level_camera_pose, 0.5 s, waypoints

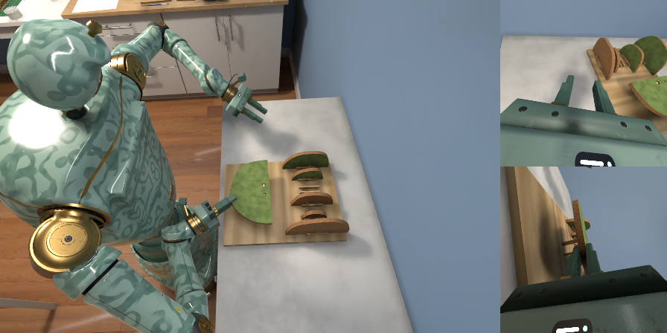R -91 758 340, 80 2 60, 3 -100 0, 11. L 10 701 648, 81 50 -31, -36 0 -93, 36. Base. Camera 855, -4 85 52, 100 4 0
R477690335580502560503400500011 L503675412581550469464500407036 B500500500

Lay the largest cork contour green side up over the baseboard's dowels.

R477690335580502560503400500000
